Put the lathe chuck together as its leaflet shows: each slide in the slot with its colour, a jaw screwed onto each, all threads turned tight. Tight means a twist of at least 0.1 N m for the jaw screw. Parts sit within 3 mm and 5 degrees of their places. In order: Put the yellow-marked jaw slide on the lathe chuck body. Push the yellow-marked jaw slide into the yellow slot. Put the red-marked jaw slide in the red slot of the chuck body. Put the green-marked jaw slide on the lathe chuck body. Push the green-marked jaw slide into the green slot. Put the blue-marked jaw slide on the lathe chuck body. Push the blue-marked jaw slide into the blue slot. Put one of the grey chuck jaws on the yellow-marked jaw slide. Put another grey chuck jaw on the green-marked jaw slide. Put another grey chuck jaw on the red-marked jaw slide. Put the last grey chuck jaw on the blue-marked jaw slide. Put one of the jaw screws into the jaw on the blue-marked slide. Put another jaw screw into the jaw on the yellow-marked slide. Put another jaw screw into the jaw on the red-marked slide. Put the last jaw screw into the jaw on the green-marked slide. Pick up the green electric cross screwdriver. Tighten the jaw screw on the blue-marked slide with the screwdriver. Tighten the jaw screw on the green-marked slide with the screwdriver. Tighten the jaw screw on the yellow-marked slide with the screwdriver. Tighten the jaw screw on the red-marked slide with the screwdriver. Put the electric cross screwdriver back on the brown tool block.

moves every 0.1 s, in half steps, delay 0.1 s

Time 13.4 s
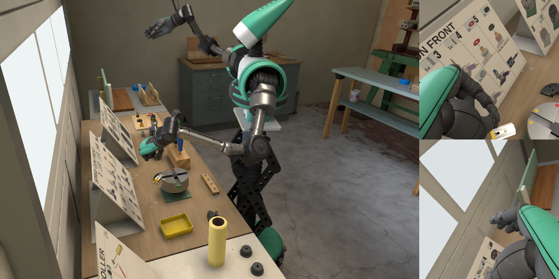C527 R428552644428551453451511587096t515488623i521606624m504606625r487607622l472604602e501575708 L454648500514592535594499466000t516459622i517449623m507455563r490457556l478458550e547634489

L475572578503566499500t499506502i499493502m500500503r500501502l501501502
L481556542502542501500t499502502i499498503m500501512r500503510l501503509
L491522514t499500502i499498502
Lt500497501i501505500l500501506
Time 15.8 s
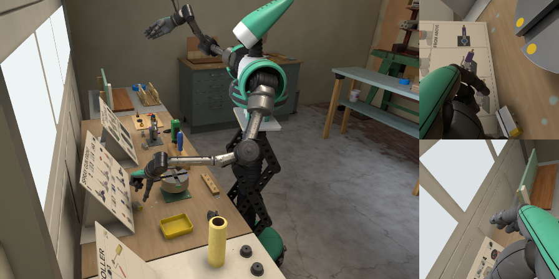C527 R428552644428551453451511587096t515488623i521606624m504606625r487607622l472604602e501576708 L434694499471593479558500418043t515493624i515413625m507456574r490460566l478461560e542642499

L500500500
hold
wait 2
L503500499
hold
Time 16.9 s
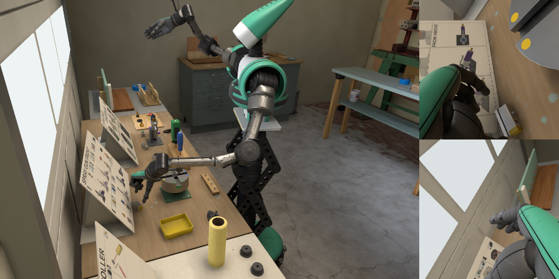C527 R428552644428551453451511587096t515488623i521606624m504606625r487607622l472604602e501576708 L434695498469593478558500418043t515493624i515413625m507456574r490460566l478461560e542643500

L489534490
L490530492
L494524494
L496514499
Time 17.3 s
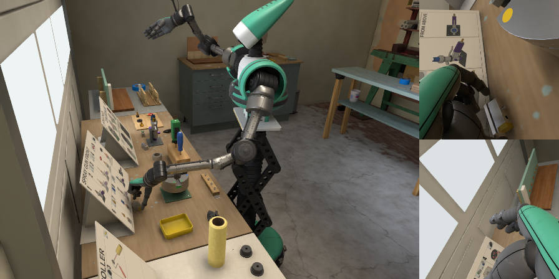C527 R428552644428551453451511587096t515488623i521606624m504606625r487607622l472604602e501576708 L432703496470593478559500419043t515493624i515413625m507456574r490460566l478461560e539644502

hold
hold
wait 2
L501498498
hold
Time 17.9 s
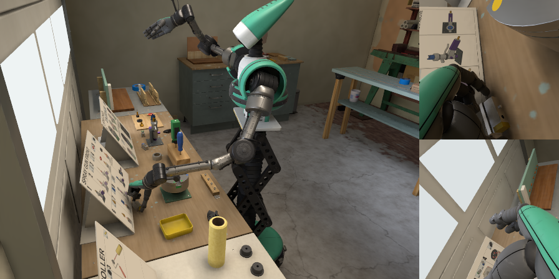C527 R428552644428551453451511587096t515488623i521606624m504606625r487607622l472604602e501576708 L431705496470593478559500419043t515493624i515413625m507456574r490460566l478461560e538644503

L501500498
L501500498
hold
hold
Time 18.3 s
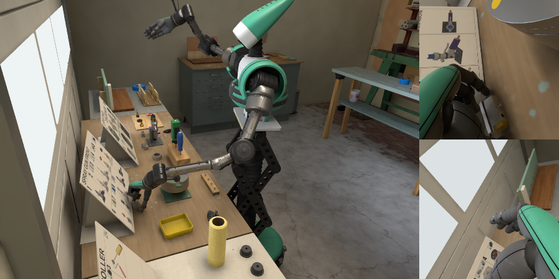C527 R428552644428551453451511587096t515488623i521606624m504606625r487607622l472604602e501576708 L431705496470593478559500419043t515493624i515413625m507456574r490460566l478461560e538644503

Lt500496500i500502500
Lt500494500i500505500
hold
Lt500496500i500505500
Lt500496500i500505500
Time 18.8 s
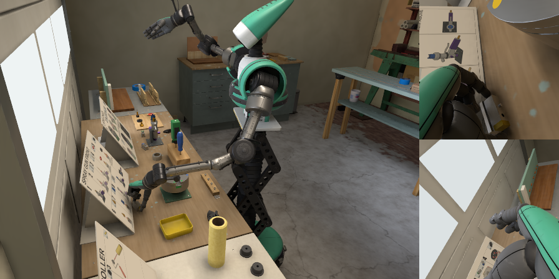C527 R428552644428551453451511587096t515488623i521606624m504606625r487607622l472604602e501576708 L431705496470593478559500419035t515488624i515418625m507456574r490460566l478461560e538644503

Li500505500
Lt500497500i500505500
Lt500497500i500501500
Lt500496500
Lt500497500i500505499
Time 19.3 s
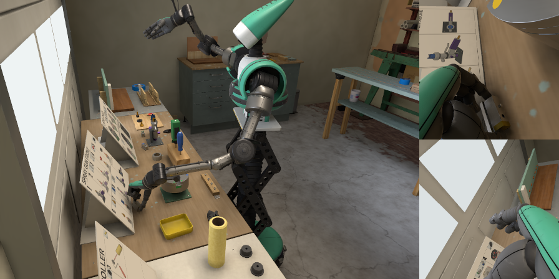C527 R428552644428551453451511587096t515488623i521606624m504606625r487607622l472604602e501576708 L431705496470593478559500419029t515483624i515422626m507456574r490460566l478461560e538644503

Lt501492499i501511498m500500497r500500498l501500498
Lt501486498i502517497r500500497
Lt501485497m500500497r500500497l501500497
Lt501484497i501516497m500500497r500500497
Li501516497m500500497r500500497l501500497
Lm500500497r500500497
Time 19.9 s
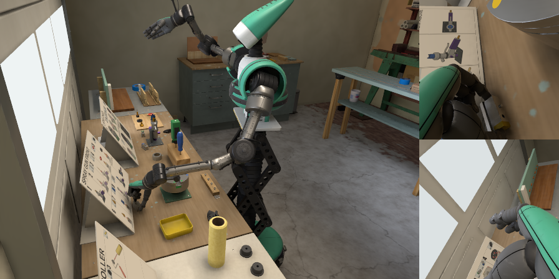C527 R428552644428551453451511587096t515488623i521606624m504606625r487607622l472604602e501576708 L431705496470593478559500419027t515483624i515425625m507456570r490460562l479461556e538644503

Lm500500497r500500497l500500498
Lm500500497r500499497l500500498
hold
Lm500500497r500499498l500499498
hold
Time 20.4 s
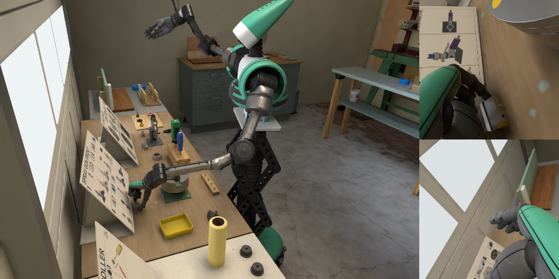C527 R428552644428551453451511587096t515488623i521606624m504606625r487607622l472604602e501576708 L431705496470593478559500419027t515483624i515425625m507456566r491459558l479461553e538644503

hold
L502482507503496497500m500499499r499499499l500499499
L503466516507492492500
L500464525515484482500
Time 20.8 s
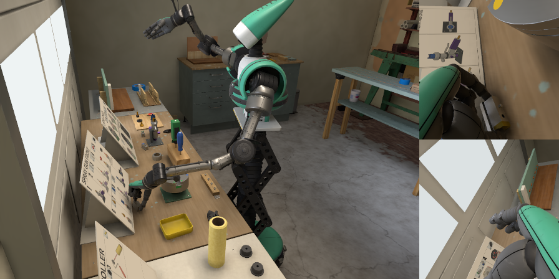C527 R428552644428551453451511587096t515488623i521606624m504606625r487607622l472604602e501576708 L432704496471593478560500420027t515483624i515425625m507456563r490459557l479459552e538644503

L496474535523478472500
L492480542531472466500
L490484547535468466500
L489488549539466467500
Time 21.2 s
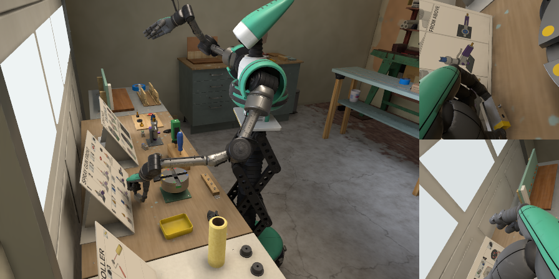C527 R428552644428551453451511587096t515488623i521606624m504606625r487607622l472604602e501576708 L432698503490599490571500429027t515483624i515425625m507455563r490458556l478459551e533642503

L491490550541466468500
L491492550544466471500
L491494550545466473500
L494498549546466476500
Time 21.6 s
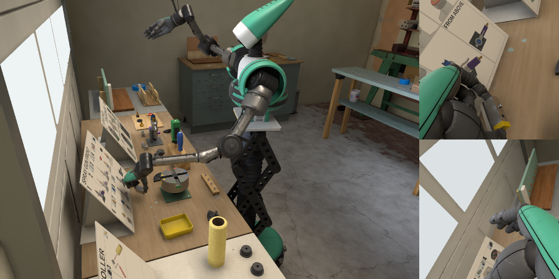C527 R428552644428551453451511587096t515488623i521606624m504606625r487607622l472604602e501575708 L430696515512597521586501449027t515483624i515425625m507455563r490458556l478459551e525641508

L494498549548466478500
L496500547548466483500
L497502545548468485500
L498506542542472489500
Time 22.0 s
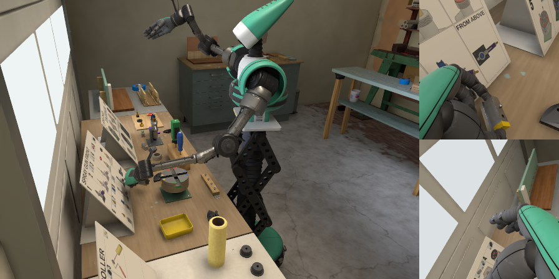C527 R428552644428551453451511587096t515488623i521606624m504606625r487607622l472604602e501576708 L429696526516581556596500471027t515483624i514425625m507455563r490458556l478459551e522643514

L498508535534476493500
L500518525525484496500
L500524517513490498500
L499516508
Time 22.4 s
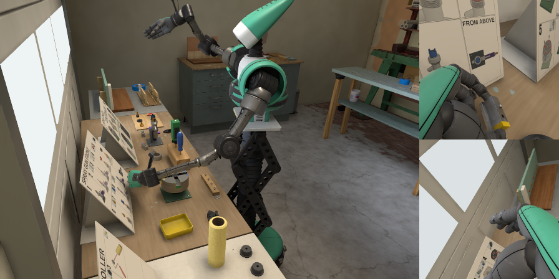C527 R428552644428551453451511587096t515488623i521606624m504606625r487607622l472604602e501576708 L429697534510563577599500488027t515483624i514425625m507455563r490458556l478459551e523646518

hold
hold
hold
L500502500
L500506500
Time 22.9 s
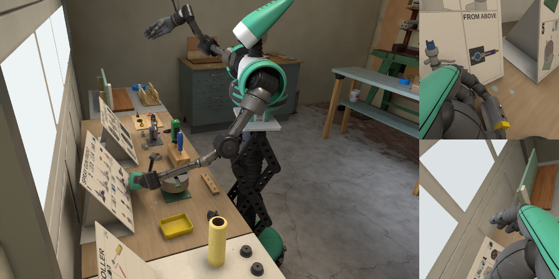C527 R428552644428551453451511587096t515488623i521606624m504606625r487607622l472604602e501576708 L428699535508562578599500490027t515483624i514425625m507455563r490458556l478459551e523646519

L500508500
L501510498502500501500
L502510501
L502510501
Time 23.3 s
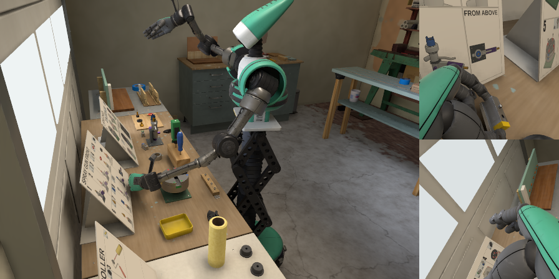C527 R428552644428551453451511587096t515488623i521606624m504606625r487607622l472604602e501576708 L428701535508561579599500490027t515483624i514425625m507455563r490458556l478459551e522645520

L501508498
L499508496
L500504494t500484497r500499499l500499500
L501504492
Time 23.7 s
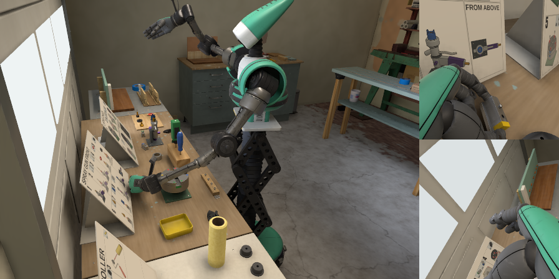C527 R428552644428551453451511587096t515488623i521606624m504606625r487607622l472604602e501576708 L428703535508561579599500490027t515483624i514425625m507455563r490458556l478459551e520644520

L500504489
L500506489
L501506492
L500506494
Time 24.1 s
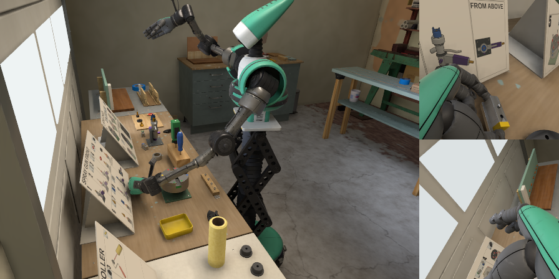C527 R428552644428551453451511587096t515488623i521606624m504606625r487607622l472604602e501576708 L428704533508561579599500489027t513482624i515425625m507455563r490457556l478458551e518643519

L499506496498500499500
hold
hold
Lt502487498i502514498
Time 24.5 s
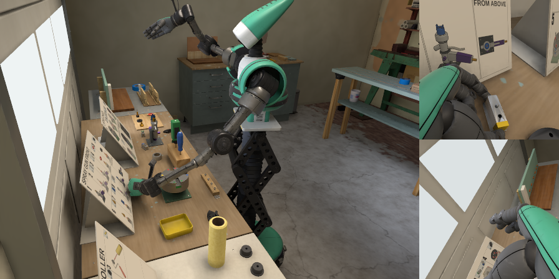C527 R428552644428551453451511587096t515488623i521606624m504606625r487607622l472604602e501576708 L428705532508561579599500490027t513483624i515425625m507455563r490457556l478458551e517641519

Lt501494499i501506499
Lt500501500i499500500
Li499499500
Lt500501500i500498500
Lt499502500i500498500
Lt500504500i500496500m500500501r500500501
Lt500506500i500494500m500501505r500501502l500500503
Lt501504500m500502507r500502506l501503506
Lm500501507r500501504l501503508
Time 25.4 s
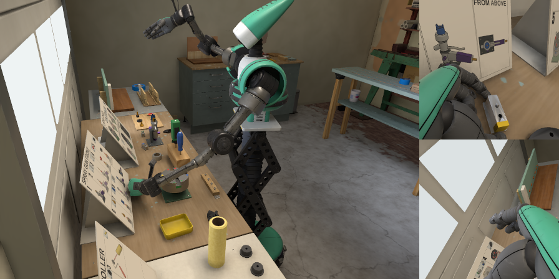C527 R428552644428551453451511587096t515488623i521606624m504606625r487607622l472604602e501576708 L428706532508562578599500490036t513488624i515419625m507456565r490458557l478458552e517642519

Lm500500506r500501506
Lt501500500r500501505l500501506
L501498503r500501503l500500506
L499492502m500500501r500500502
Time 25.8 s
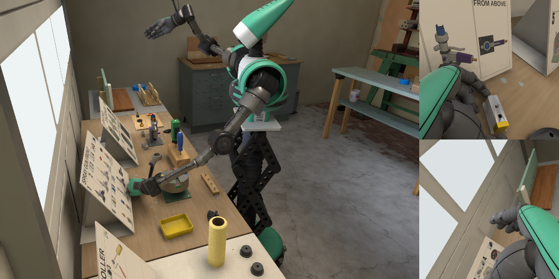C527 R428552644428551453451511587096t515488623i521606624m504606625r487607622l472604602e501576708 L428705532508562578599500490039t514490624i515416625m507457573r490460564l479462560e517642519

L500480500
L500468500
L502462501l500500499
L501470503l500500498
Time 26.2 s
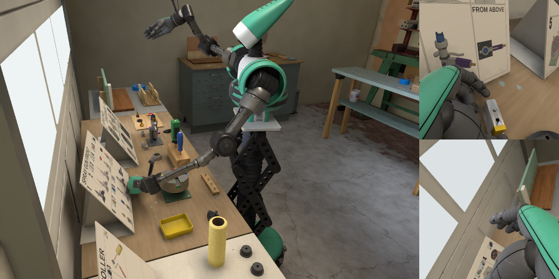C527 R428552644428551453451511587096t515488623i521606624m504606625r487607622l472604602e501576708 L428702532508562578599500490038t515490624i515416625m507457574r490460566l479461564e520644519

hold
Ll501500498
hold
L498498499l500500498
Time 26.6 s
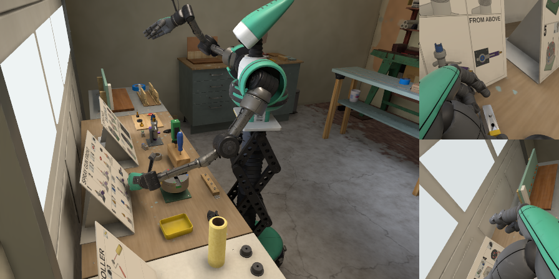C527 R428552644428551453451511587096t515488623i521606624m504606625r487607622l472604602e501576708 L428698533508562578599500490038t515490624i515416625m507457574r490460566l479461562e523645518

hold
L500496500500496500500t500495500i500505500
L502490501496488501500t500490500i500510500
L504482501494478500500t500488500i500512500
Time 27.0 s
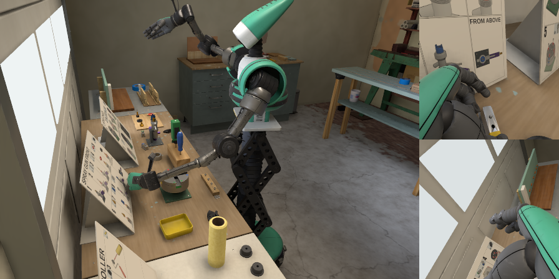C527 R428552644428551453451511587096t515488623i521606624m504606625r487607622l472604602e501576708 L428698532508562578600500490037t515489624i515418625m507457574r490460566l479461560e523646518

L506474502492470499500t500494500i500503500
L508468503489466500500t500497500i501504500r500500499l500500499
L509464505487462500500t500502500i500501500r499500500
L508462507488460498500t500497500i500504500r500500501
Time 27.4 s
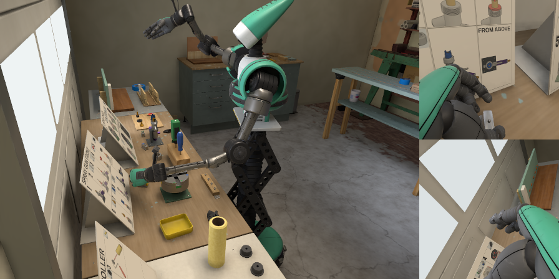C527 R428552644428551453451511587096t515488623i521606624m504606625r487607622l472604602e501576708 L428693532493567574600499510022t515479624i515427625m507457574r490460566l478461560e537653519

L506462506488458498500i500503500r501500500
L506460508489458496500t500500501i500501500r501500500l501500500
L506460508487458495500t500499500i500502500
L506460506487458494500t501493499i501508499m500500499r499500499l500499499e522512535
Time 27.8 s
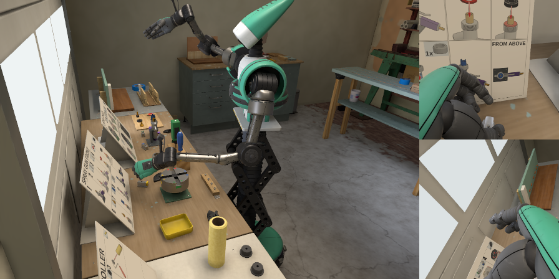C527 R428552644428551453451511587096t515488623i521606624m504606625r487607622l472604602e501576708 L430686533474573563592499539019t515477624i515430625m507457574r491460566l479461559e549657523

L508462507488458492500t500497500i500501500m499500500r499500500l500500501e514508522
L507468509488456492500t499500500l500500501e505504515
L511484512489456490500t499502500m500500501e499504515
L511498512489454488500e492502512
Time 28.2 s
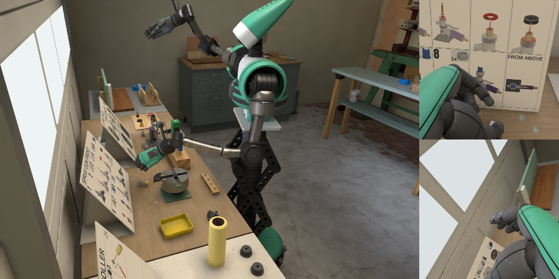C527 R428552644428551453451511587096t515488623i521606624m504606625r487607622l472604602e501576708 L431678534461580546576500565015t515474624i516433625m506457574r490460566l479461560e552659528

L512518513490454486500e483500511
L511530512490454486500e476498509
L507538511491452484500e466496507
L506538508493454485500e456492506
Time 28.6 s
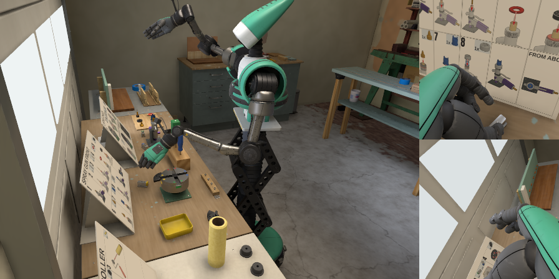C527 R428552644428551453451511587096t515488623i521606624m504606625r487607622l472604602e501575708 L433681536456586527551499586016t515475624i515431625m506457574r490460566l479461560e550659531

L504534508494458487500e453490503
L502530505496462488500e452488498
L501524503498468489500e456488498
L502516501499478491500e466490499
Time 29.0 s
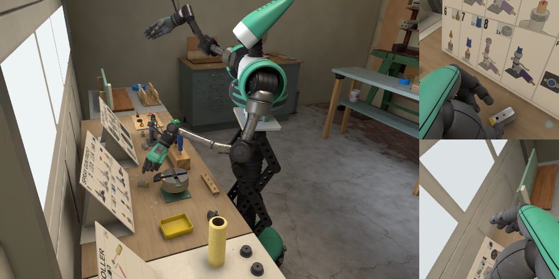C527 R428552644428551453451511587096t515488623i521606624m504606625r487607622l472604602e501576708 L434689537458590510522500598016t515475624i515431625m506457574r490460566l479461560e541657531

L502508501499490496500e484494499
hold
hold
L494518492
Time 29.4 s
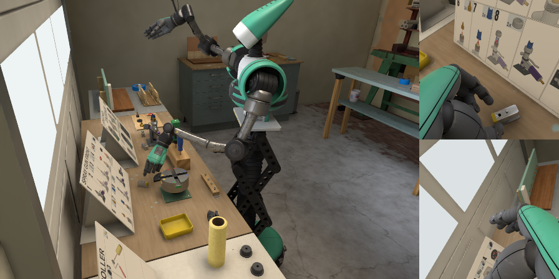C527 R428552644428551453451511587096t515488623i521606624m504606625r487607622l472604602e501576708 L434691537461592505511500599016t515475624i515431625m506457574r490460566l479461560e536656531

L488536485498500499500
L484546486e486492491
L482544492e480488485
L485540495e482490492
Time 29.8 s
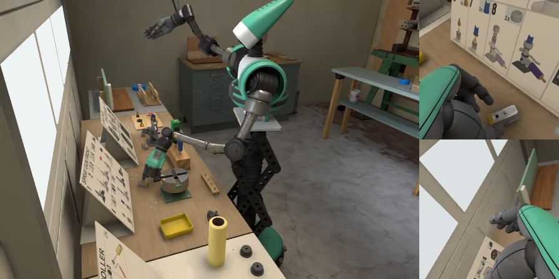C527 R428552644428551453451511587096t515488623i521606624m504606625r487607622l472604602e501576708 L432697535461592504512500599016t515475624i515431625m506457574r490460566l479461560e535655531

L487534500
L493518502
hold
hold
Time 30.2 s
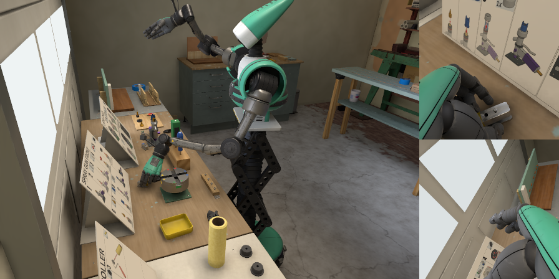C527 R428552644428551453451511587096t515488623i521606624m504606625r487607622l472604602e501575708 L429704534461592504511500599016t515475624i515431625m506457574r490460566l479461560e532654530

hold
L501500498t500498500i499502500
Lt500495500i499505500
L501500498i500505500
Lt500496500i501506500
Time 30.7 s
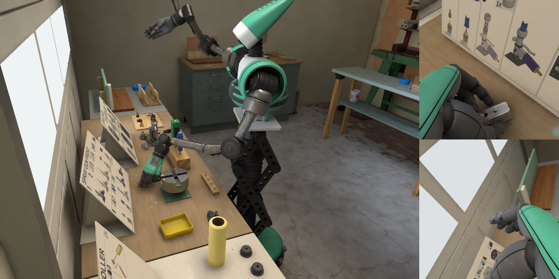C527 R428552644428551453451511587096t515488623i521606624m504606625r487607622l472604602e501575708 L429704534461592504511500599013t515473624i515433625m506457574r490460566l479461560e532654530

Lt500497500i501505500
Lt500497500i500505500
Lt500497500i500505500
Lt500496500i500501500
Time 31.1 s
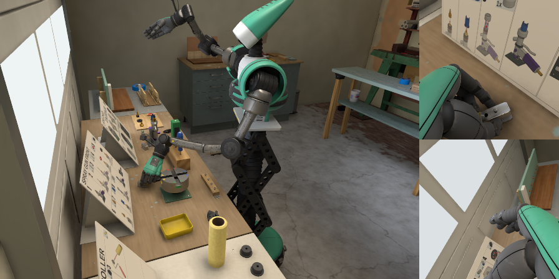C527 R428552644428551453451511587096t515488623i521606624m504606625r487607622l472604602e501575708 L429704534461592504511500599006t515469624i516439626m506457574r490460566l479461560e532654530

Li501505498
Lt501491497i502511496m500500497r500500497l500500498
Lt502486495i503516494l501500497
Lt502486495i503516494m500500497r500500497
Lt501485495m500500497r500500497l501499497
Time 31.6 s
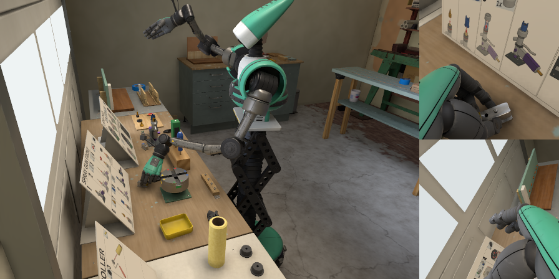C527 R428552644428551453451511587096t515488623i521606624m504606625r487607622l472604602e501575708 L429704534461592504511500599003t515467624i516441625m506457572r490460564l479461557e532654530

Lm500500497r500500497
Lm500500497r500500497l500500498
Lt502485495m500500497r500499497l500500498
L503490499500504500500
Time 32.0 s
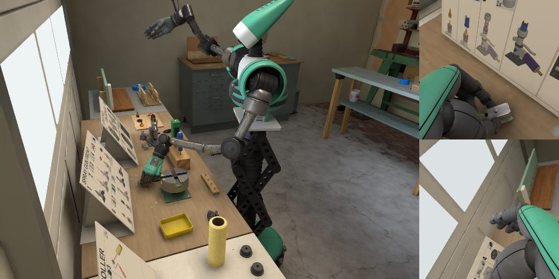C527 R428552644428551453451511587096t515488623i521606624m504606625r487607622l472604602e501575708 L429704534461592504511500599003t515467624i517441625m507456568r490460560l479460554e532654530

L503474499500510500500m500500497r500499497l500499498
L501464496500522500500
L503466492501536498500
L504470489502550501500m500499498r500499499l500499499
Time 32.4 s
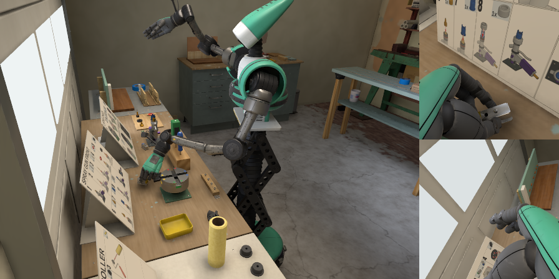C527 R428552644428551453451511587096t515488623i521606624m504606625r487607622l472604602e501575708 L430699534462592508523500597003t515467624i517441625m507456565r490459557l478459552e534654527

L505472487502560501500e536482420
L505472485502566501500e532472414
L505470485500566500500t503486495r500499499e525464416
L503470484502562501500e519458422
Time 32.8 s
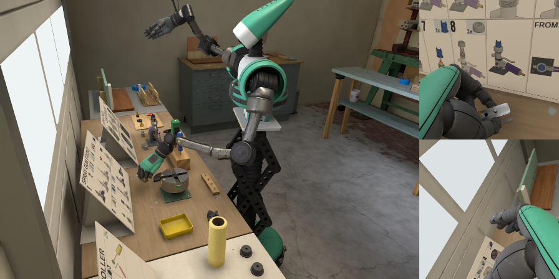C527 R428552644428551453451511587096t515488623i521606624m504606625r487607622l472604602e502576708 L431693532469592524561500579003t515467624i517441625m507455563r490458556l478459551e541651512

L503474484503560499500
L503474484502558501500
L503476484502554501500
L505478485502552501500
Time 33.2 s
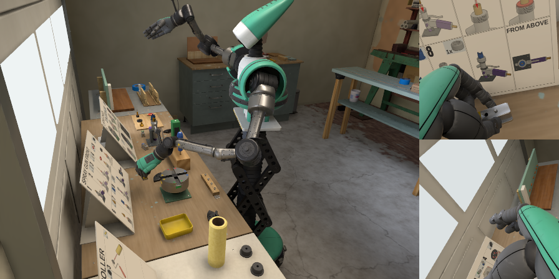C527 R428552644428551453451511587096t515488623i521606624m504606625r487607622l472604602e501576708 L432688530482592534589500547003t515467624i517441625m507455563r490457556l478459551e544642498

L503478484502550501500
L504480482501548498500
L504482482501546498500
L506484483502546501500
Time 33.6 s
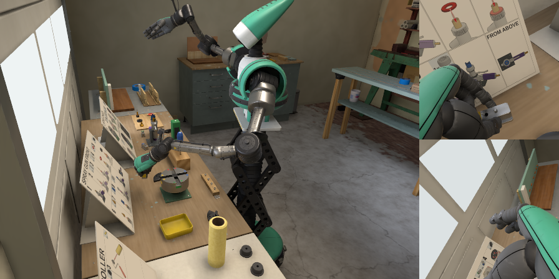C527 R428552644428551453451511587096t515488623i521606624m504606625r487607622l472604602e501576708 L434684527496592538599499513003t515467624i517441625m507455563r490457556l478459551e542632489

L507488481502546501500
L507490479502546501500
L507494481500548500500
L508496482500548500500t503485496
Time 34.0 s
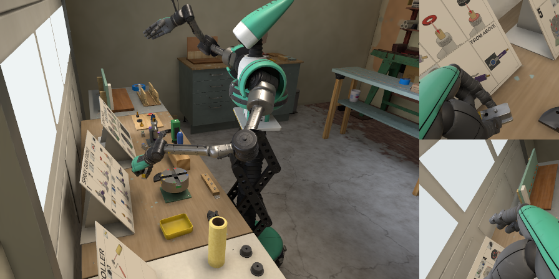C527 R428552644428551453451511587096t515488623i521606624m504606625r487607622l472604602e501576708 L436682523508592538598500480003t515467624i517441625m507455563r490457556l478459551e538629487

L508496482501550498500
L511498481501552498500
L511498481500554500500
L512498479500556500500
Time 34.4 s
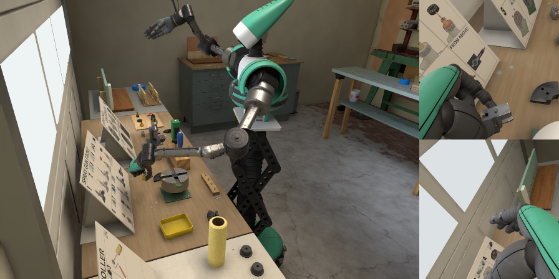C527 R428552644428551453451511587096t515488623i521606624m504606625r487607622l472604602e501576708 L438682519521592533584500446003t516467624i517441625m507455563r490457556l478459551e531629491

L512496479500560500500
L511496481500558500500
L510498482498552499500
L510498484498544499500
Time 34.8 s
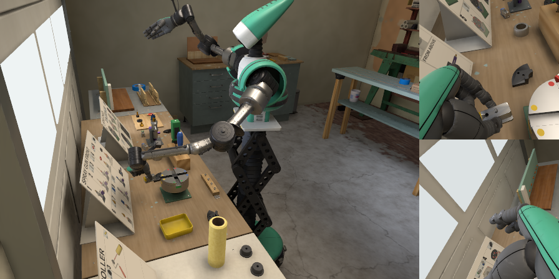C527 R428552644428551453451511587096t515488623i521606624m504606625r487607622l472604602e501576708 L441682515532592523556501417003t516467624i517441625m507455563r490457556l478459551e518625498

L509498486498534499500
L507498492499522497500
hold
L501498498500504500500
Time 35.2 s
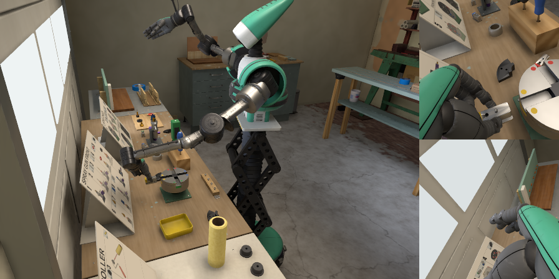C527 R428552644428551453451511587096t515488623i521606624m504606625r487607622l472604602e501576708 L442682512537592515537500407003t516467624i517441625m507455563r490457556l478459551e508620505

hold
L500498500
hold
hold
L507500505499498502500
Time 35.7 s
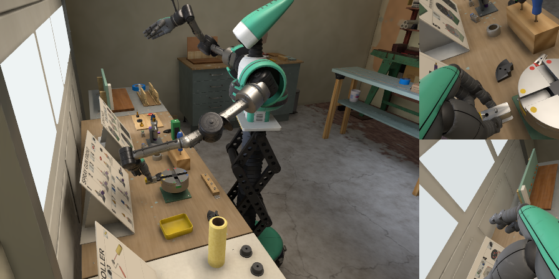C527 R428552644428551453451511587096t515488623i521606624m504606625r487607622l472604602e501576708 L442682512536592515536501407003t516467624i517441625m507455563r490457556l478459551e507619505

L514500509501498504500
L516500510501498504500t503485495i501515495
L514498509502498505500
hold
